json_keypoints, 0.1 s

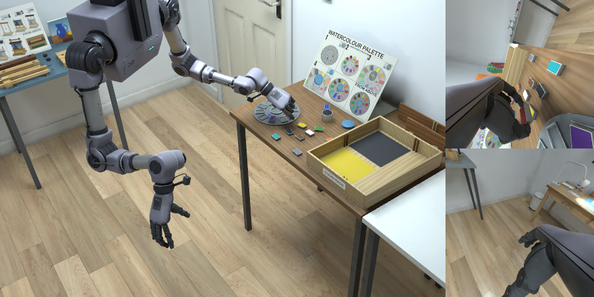R 439 -401 129, 25 23 -94, -1 -97 -24, 96, tips 15 -12 123, 26 105 124, 5 106 125, -16 106 122, -40 102 103. L 478 423 63, 41 43 -81, -82 55 -12, 19, tips 15 -22 124, 22 -68 125, 5 -45 65, -12 -42 58, -28 -39 53. Base. Camera 1190 -1264 1307, -43 67 -61, 87 48 -8
{"right": {"points": [409.0, -428.4, 241.4, 440.2, -344.6, 142.5, 438.4, -457.2, 114.7], "thumb": [15.1, -12.1, 123.1], "index": [25.9, 105.5, 124.4], "middle": [5.0, 106.4, 125.3], "ring": [-16.1, 106.3, 121.7], "little": [-39.7, 102.1, 103.2]}, "left": {"points": [429.6, 372.2, 160.1, 462.0, 434.1, 60.6, 494.5, 412.3, 65.4], "thumb": [14.6, -22.1, 124.2], "index": [22.4, -68.1, 125.5], "middle": [5.0, -44.9, 64.7], "ring": [-11.6, -41.8, 57.9], "little": [-27.5, -39.3, 52.7]}, "base": [0.0, 0.0, 0.000]}

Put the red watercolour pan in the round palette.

{"right": {"points": [409.0, -428.3, 241.4, 440.1, -344.5, 142.5, 438.3, -457.1, 114.6], "thumb": [15.0, -12.0, 123.1], "index": [25.9, 105.4, 124.4], "middle": [5.0, 106.3, 125.3], "ring": [-16.1, 106.2, 121.8], "little": [-39.7, 102.0, 103.2]}, "left": {"points": [432.6, 384.0, 156.0, 459.6, 448.5, 57.8, 481.9, 438.9, 60.6], "thumb": [15.9, -29.5, 123.1], "index": [21.4, -60.5, 123.6], "middle": [5.0, -45.0, 64.7], "ring": [-11.5, -41.4, 58.2], "little": [-27.3, -39.4, 52.6]}, "base": [-0.1, 0.0, 0.000]}
